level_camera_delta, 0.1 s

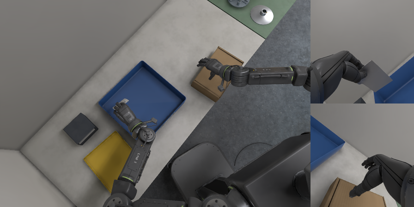R 252 984 433, -21 97 14, -64 -24 73, 75, tips 13 -5 105, 18 83 105, 3 83 105, -11 83 102, -24 83 88. L -148 943 249, -46 71 53, 46 70 -54, 0, tips 13 -35 103, 17 -42 105, 3 -43 105, -10 -38 100, -24 -40 92. Base. Camera 1986, 1 96 26, 100 -1 0

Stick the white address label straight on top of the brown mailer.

R500500500500500500499t500500500i500500500m500500500l500500500 L547503532501503501500t502487495i499514494m501506497r500500500l500500500 B500500500
